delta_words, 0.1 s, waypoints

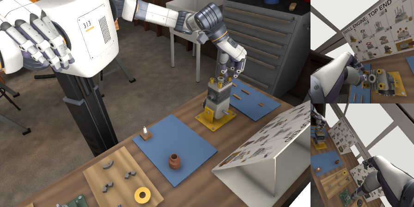R -240 173 363, 0 100 0, 91 0 -41, 96, tips 15 -12 123, 21 106 124, 4 106 125, -13 107 122, -28 104 102. L 233 447 624, 0 100 1, -86 0 51, 4, tips 15 -32 125, 16 -60 126, 6 -44 74, -10 -40 66, -22 -39 59. Base. Camera 668, -7 67 74, 99 10 0

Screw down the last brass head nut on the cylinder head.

R down 1 L near 1 cw 30 close 4t501484495i503514495m500500497r500500497l501500497 B500500500
